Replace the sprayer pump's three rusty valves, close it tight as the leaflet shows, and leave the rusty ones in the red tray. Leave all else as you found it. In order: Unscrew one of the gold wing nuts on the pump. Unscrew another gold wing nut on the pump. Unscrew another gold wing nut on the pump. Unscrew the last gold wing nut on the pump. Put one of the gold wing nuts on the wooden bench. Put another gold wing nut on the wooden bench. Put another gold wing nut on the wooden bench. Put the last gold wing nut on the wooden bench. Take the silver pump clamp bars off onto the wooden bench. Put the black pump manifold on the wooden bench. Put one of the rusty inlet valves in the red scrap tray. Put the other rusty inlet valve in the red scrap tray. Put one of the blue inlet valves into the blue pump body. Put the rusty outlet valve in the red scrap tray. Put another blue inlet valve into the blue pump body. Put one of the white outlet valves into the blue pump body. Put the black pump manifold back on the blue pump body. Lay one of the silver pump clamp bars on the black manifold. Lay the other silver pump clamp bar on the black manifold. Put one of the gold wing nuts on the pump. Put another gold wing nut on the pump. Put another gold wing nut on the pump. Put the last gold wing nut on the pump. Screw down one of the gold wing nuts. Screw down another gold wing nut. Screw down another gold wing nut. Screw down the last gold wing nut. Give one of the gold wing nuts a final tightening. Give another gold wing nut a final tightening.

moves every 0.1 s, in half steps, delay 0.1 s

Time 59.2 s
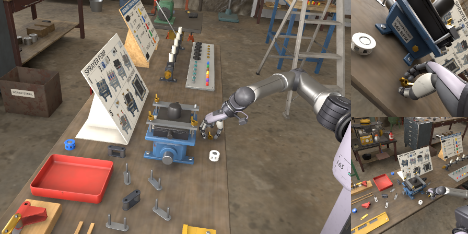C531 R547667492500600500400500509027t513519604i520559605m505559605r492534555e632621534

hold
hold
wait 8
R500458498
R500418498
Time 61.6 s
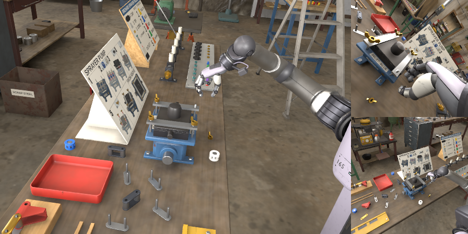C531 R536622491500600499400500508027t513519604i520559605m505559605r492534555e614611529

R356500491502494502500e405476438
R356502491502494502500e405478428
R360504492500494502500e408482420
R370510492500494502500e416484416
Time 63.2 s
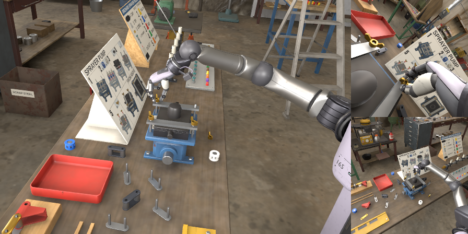C531 R495629489500600500400500502011t513526605i520549606m506551606r492534555e588607509

Rt501511496i498495497m499494497r500500498
Rt501516494i498494496m499492496
R502498500t501512496i499495497m499494497r500500497
Rm500494497
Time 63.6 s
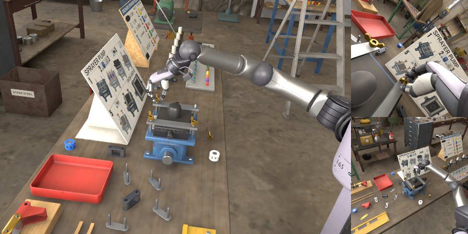C531 R495630489500600500400500502009t513527604i520547605m505550605r492534554e588607509

Ri499494498r500500498
Rr500500498
hold
Rt501512496m500493497r500500498
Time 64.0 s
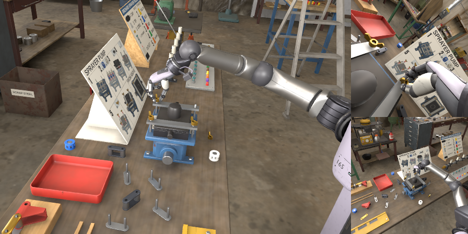C531 R495630490500600500400500502009t513528604i520547605m505550605r492534552e588607509

Rr500500498
Rt501513496i498493498r500500498
R502494498r500501498
R502474498
R506454498t501514496i498493497
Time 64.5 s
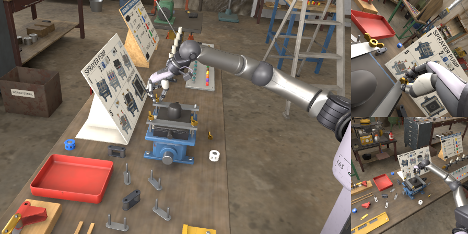C531 R495629490500600500400500502009t513527604i520547606m505550605r492534549e588607509

R524450495t501514495m499492497r500501499
R547458490502502500500
R571472487t501515495
R587484484500504500500m500492496r500501499
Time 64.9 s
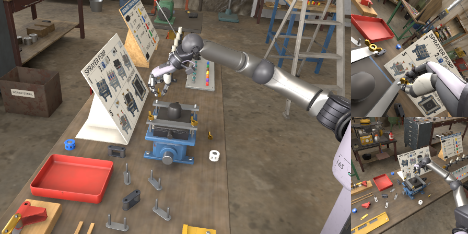C531 R498623489500600500400500502009t513527604i519547605m505550605r492535547e589605510

R597492482500504500500t501516495i499492497
R603498483500504500500
R603498483500504500500
R605500483500504498500
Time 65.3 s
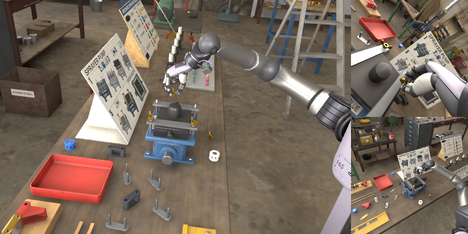C531 R511621487499600500400499504008t513528604i520547605m505550605r492536547e597606518

R603498481500504498500
R603498481500504498500
R603498481498504498500
R603502481498506498500
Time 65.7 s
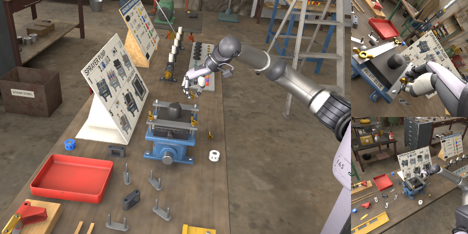C531 R527621484499600501400499506008t512528604i520547605m505550605r492536547e606608525

R595510482
R583524484500504500500
R559554489
R536584492
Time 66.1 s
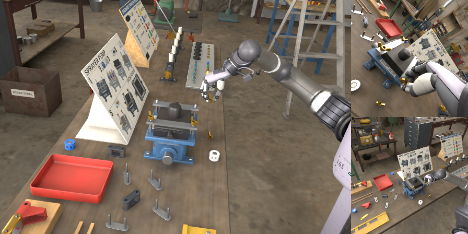C531 R542623482499600500400499509008t512528604i520547605m505550605r492536547e613611529

R518610497
R508622496500500498500
R504628498
R502630498
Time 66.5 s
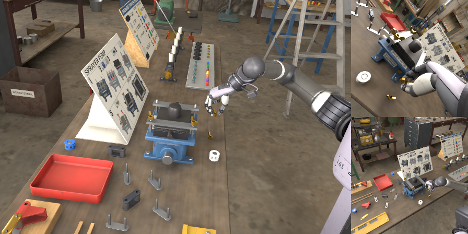C531 R546638481500600500400500509008t512528604i520547605m505550605r492536547e620615532

R502630498
R502622498
R502596498
R502566498t502512496i498494498m500494497
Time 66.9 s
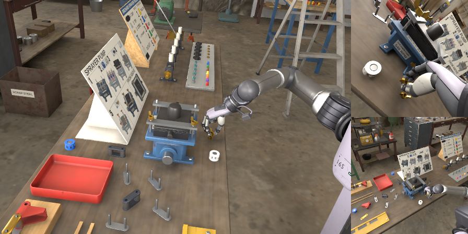C531 R546658481500600500400500509008t512528604i520547605m505550605r492536547e623618533

R502536498t500504499i499498499m500498499
R502518498t500499500i500501500m500501500
Rt500498500i500502500m500502500
R500502498t500497500i500503500m500503500
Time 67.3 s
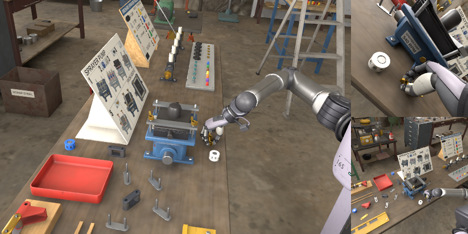C531 R546666481500600500400500509010t512527604i520548605m505551606r492536547e624619533

Rt500496500i500504500m500504500
Rt500493500i500510500m500507500r500499504
Rt500495500r500497505
Ri500506500r500498506
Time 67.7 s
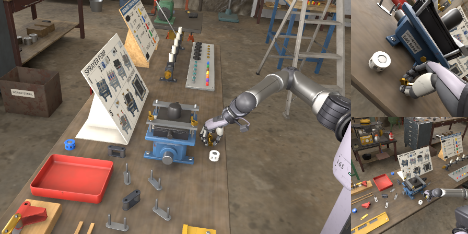C531 R546667481500600500400500509019t512523604i520553605m505555605r492536547e624619533

Rr500499505
R500492498r500500504
R500458498
R500418498
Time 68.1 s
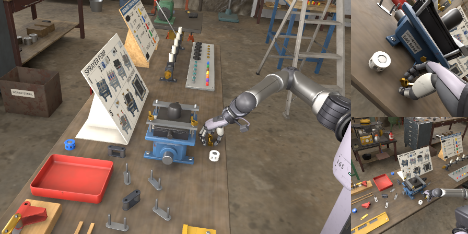C531 R546667481500600500400500509027t512519604i520559605m505559605r492534554e623619533

R500388498
R502372498
R502368498
R500366498
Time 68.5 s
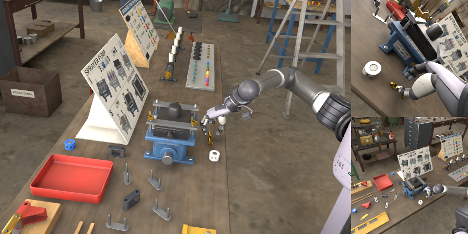C531 R546653481500600500400500510027t512519604i520559605m505559605r492534555e623618533

R500366498
R498368496
R482384489500498500500
R461406480500496500500
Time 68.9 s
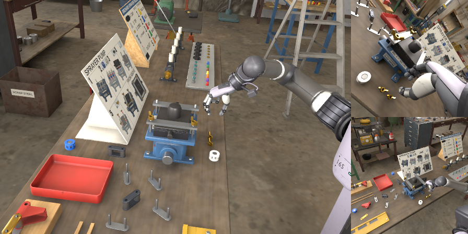C531 R546632481500600500400500510027t512519604i520559605m505559605r492534555e618614531

R425440467500492500500
R398468457500488500500
R378486448500486500500e413462442
R368496446500486500500e411470434
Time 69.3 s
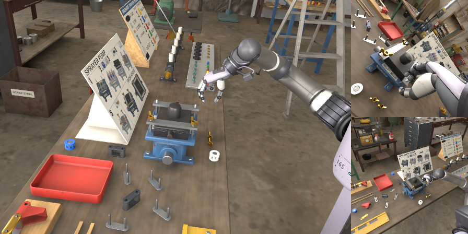C531 R537620478500600500400500506027t512519604i520559605m505559605r492534555e608607526

R366498444500484502500
R364500444500484502500
R364502444502484502500
R366502444502486502500
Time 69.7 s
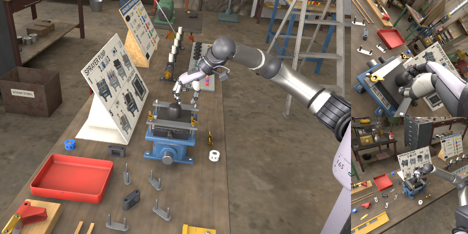C531 R517619469501600500400501498027t512519604i520559605m505559605r492534555e594602515

R380510448500488504500e429490401
R398520457500490504500e438504409
R431538471500492504500
R463552484
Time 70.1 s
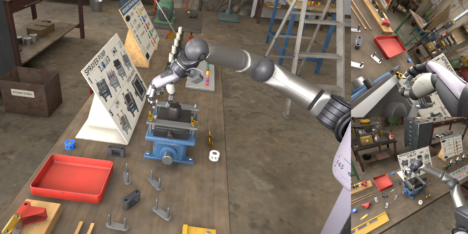C531 R497620461501600500400501490027t512519604i520559605m505559605r492534555e582599499

R486550493
R496538498t501504500i500495500m500495500
R500520500t501505500
R502510498i500494500m500494500
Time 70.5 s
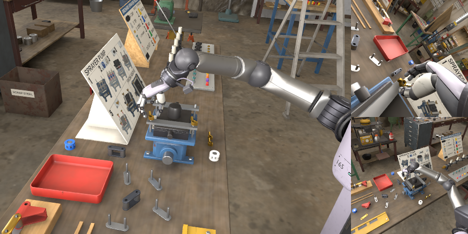C531 R492628460500600500401500488026t512520604i520558605m505558605r492534555e580602496

R502504498t500504500i500494500m500494500
Rt500504500i500494500m500494500
Ri500494500m500494500
Rt500499500i500494500m500499500
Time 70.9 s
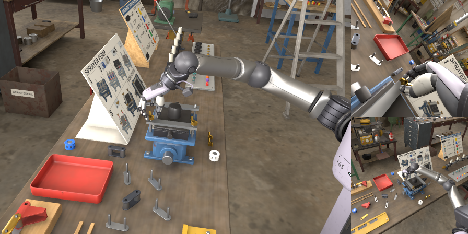C531 R492629459500600500401500488013t513525604i520551606m505551606r492534555e580603497

Ri500494500m500500499
Rt500504499i499498499m500497498
Rt501510498i498496498m500493498r500500499
Rt501511497i498496497m500493498r500500497
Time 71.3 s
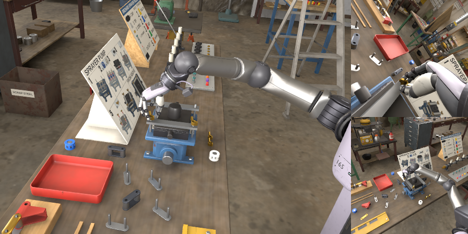C531 R492629459500600500401500488011t513524605i521546606m505550605r492534555e580603497

Rt501512497i499494498
Ri499494498m499493497
Rr500500498
Rr500500498
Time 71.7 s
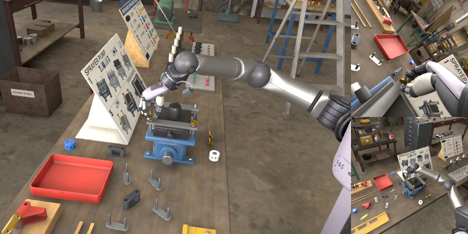C531 R492630460500600500401500488009t513526604i520546606m505549606r492534552e580603497

Rr500500498
hold
Rr500500498
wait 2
Rr500501498
hold
R504496500
Rt500512497r500501499
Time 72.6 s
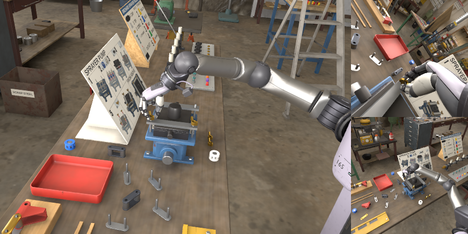C531 R492630460500600500401500488009t513526604i520546606m505549606r492535548e580603497

hold
hold
R504474498
R508454498
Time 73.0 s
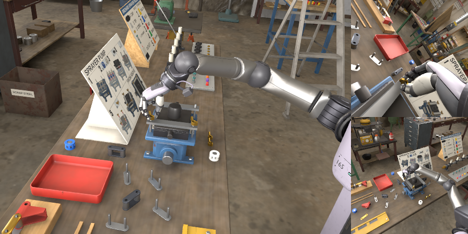C531 R492629460500600500401500488008t513527605i520547606m505549606r492536547e580603497

R524446491500502500500t500512496m500492496r500501500
R547456484500506500500
R569472475500508500500
R585486472500510500500e528498545
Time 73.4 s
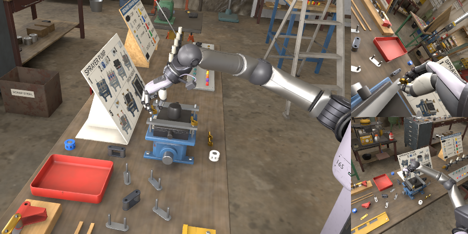C531 R495623459500600500401500489008t512527605i520547606m505549606r492536547e581600497

R596492468500510500500t501514495m500492496e528502545
R600496467500512500500t501516494i498493497m500491495e528502541
R600496467500512500500t501517494e526500535
R600498467500512498500m499490495
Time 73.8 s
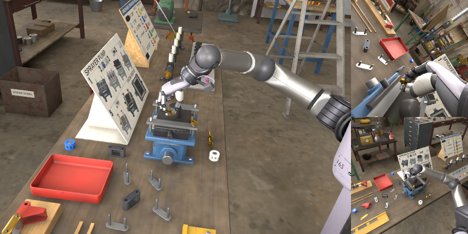C531 R508621455499600500400499495008t512527604i520546606m505549605r492537547e586600504

R600498467500512498500
R602500467500512498500
R602500467500512498500
R600500469500512500500
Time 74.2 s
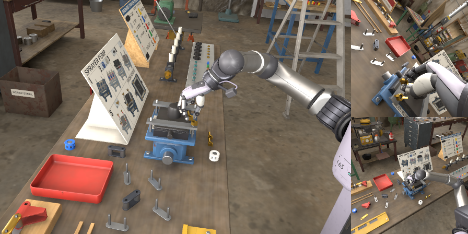C531 R523621449500600500400500502008t512527604i520546605m504549605r492537547e589599509

R593508470500510500500e510496508
R581522472500510500500e504504506
R561552479
R537582486
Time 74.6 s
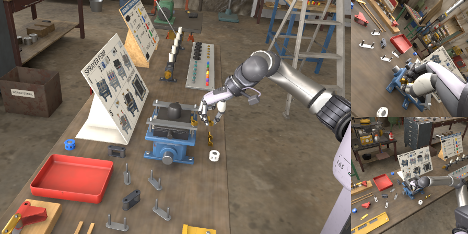C531 R538622445499600500400499508008t512527604i520546605m504549605r492537547e591598511

R518608493
R508622496
R504628498500500498500e498546510
R504632498e496548506
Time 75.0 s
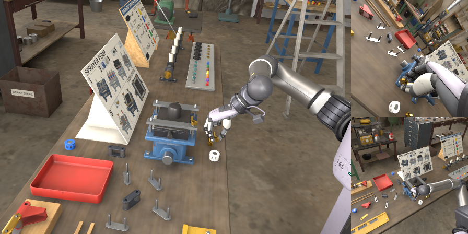C531 R542637443499600500400499509008t512527604i520546605m504549605r492537547e592603513

R504630498e494546502
R502624498e494546502
R502598498
R502568498t501513496i499495498m500493497
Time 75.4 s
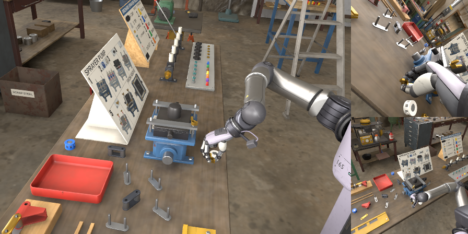C531 R543657443500600500400500510008t512527604i520546605m504549605r492537547e591610513

R502538498t500504499i500498499m500497499
Rt500499500i500501500m500501500
Rt500498500i500502500m500502500
Rt500497500i500503500m500503500
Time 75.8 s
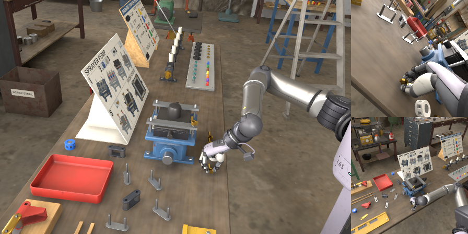C531 R543666443500600500400500509010t512526604i520547605m504549606r492537547e590613513

Rt500496500i500504500m500504500
Rt501493500i500511500m500508500r500499504
Rt501496500m501507500r500497505
Rr500498506
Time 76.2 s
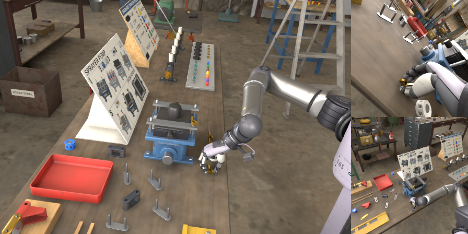C531 R543667443500600500400500509019t512521605i520552605m504554606r492536547e590613513

Rr500499505
hold
R500500498r500500502
hold
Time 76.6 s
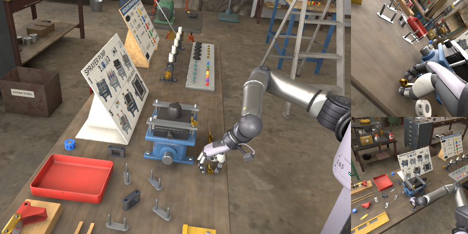C531 R543667443500600500400500509028t512519604i520559605m505559606r492534554e590613513

Rr500500501
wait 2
R502458498
R500416498
R500380498
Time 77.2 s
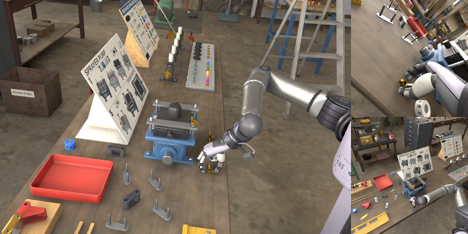C531 R543664443500600500400500509028t512519604i520559605m505559606r492534555e590613513

R502368498
R502364498
R502362498e502458492
R500364500
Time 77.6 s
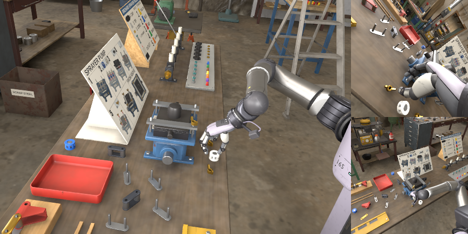C531 R542644443500600500400500509028t512519604i520559605m505559606r492534555e591606513

R496370504502498500500
R475396521502488500500
R450424542502478500500
R423458561500466500500
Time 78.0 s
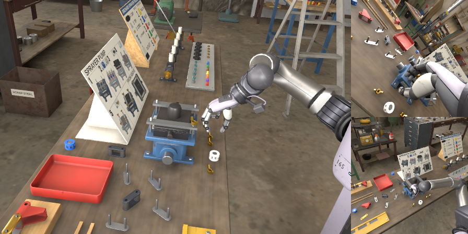C531 R540625445500600500400500507028t512519604i520559605m505559606r492534555e592599512

R411484572500460500500
R425516559500468502500
R450538538500480502500
R477542517
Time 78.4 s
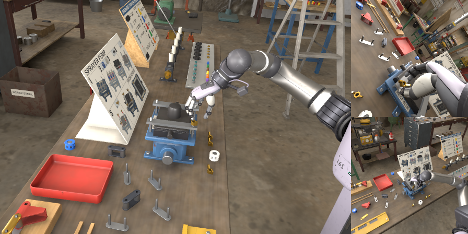C531 R528623455501600500401501488028t512519604i520559605m505559606r492534555e595601515

R492534506t500504500i500496500m500495500e504520508
R498520502t500505500i500495500m500494500
R500512500t500505500i500495500m500494500
Rt500504500i500495500m500494500
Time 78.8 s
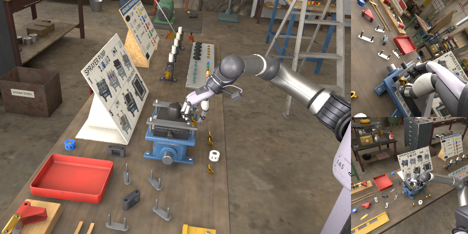C531 R526629456500600500401500486020t512523604i520556605m505554606r492534555e595604516

Rt500504500i500495500m500494500
Rt500504500i500495500m500494500
Rt500501500i500494500m500499499
Rt500499500i500494500
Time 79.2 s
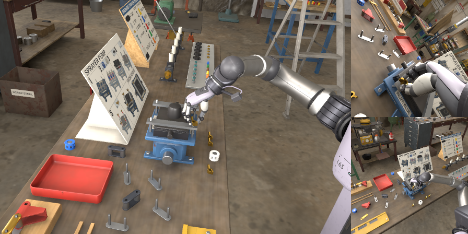C531 R526629456500600500401500486012t513526605i520550606m505549606r492534555e595605517

Ri500494500
Rt501508498i499498499m500495499
Rt501515496i498496498m500492498r500500497
Rt501511497i499498498m500495498
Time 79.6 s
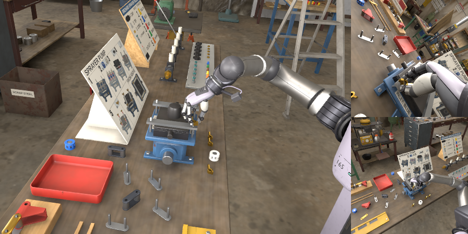C531 R526629456500600500401500486010t512525605i521547606m505549605r492534555e595605517

Rt501511497i499496498m500495498
Rt501512496i499495497m499494497r500500498
Rt501512496i498494498m499493497r500500498
Rr500500498
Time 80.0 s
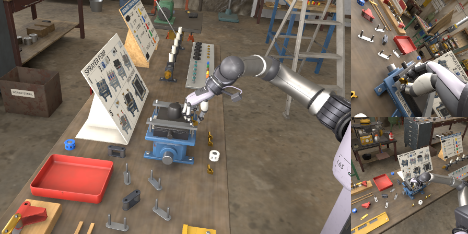C531 R526629456500600500401500486009t513527604i520548605m505549606r492534552e595605517

Rr500500498
Rr500500498
hold
R502494498r500501498
R502476498
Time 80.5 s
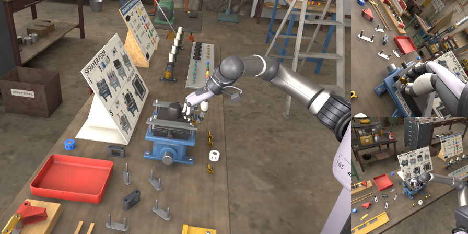C531 R526629456500600500401500486009t513527604i520548606m504549605r492534549e595605517

R504454494
R511450482500504500500
R521458469500508500500r500501499
R530474453500514500500
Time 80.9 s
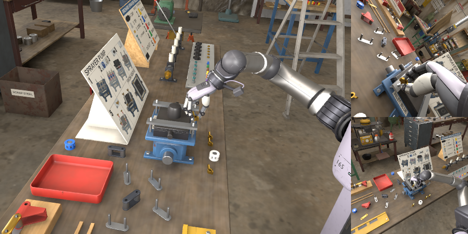C531 R527624455500600500401500487009t513527604i520548606m504549605r492535548e595603516

R539486444500516500500
R543494436500518500500e477484471
R545496434502518500500
R545498432502518500500t500511497m500493497
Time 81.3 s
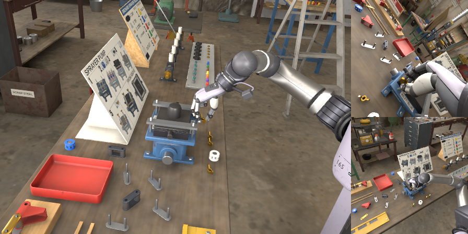C531 R532622447500600500400500495009t513527604i520548606m504549605r492536547e592599512

R543500432500518500500
R541508436500518500500
R537522444500518500500
R528552459e479508477
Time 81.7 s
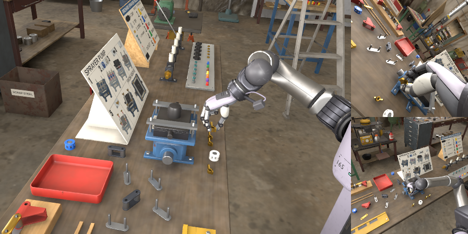C531 R539622437500600500400500505009t512527604i520548605m504548605r492536547e588596506

R517582473e482528491
R509608486
R504622494
R504628496
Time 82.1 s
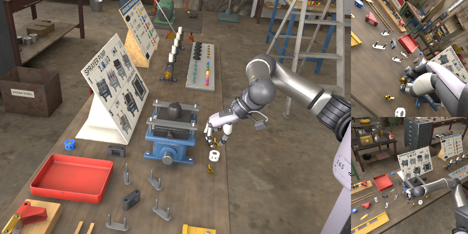C531 R541635433500600500400500509009t512527604i520548605m504548605r492536547e585598503

R504630498
R504630498e490554502
R504624498
R502598498
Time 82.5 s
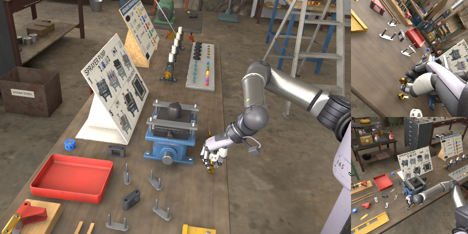C531 R541655433500600501400500509009t512527604i520548605m504548605r492536547e584605504

R502568498t500509497i500496498m500494497
R502538498t500503499i500499499m500498499
Rt500499500i500501500m500501500
Rt500498500i500503500m500502500
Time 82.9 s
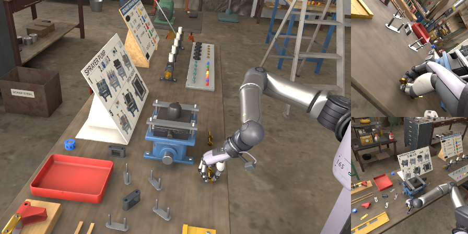C531 R541666433500600500400500509010t512526604i520548605m504549605r492536547e583611504

R502502498t500497500i500504500m500503500
Rt500496500i500504500m500504500
Rt500494500i500509500m500509500r500499504
Rt500496500r500498505
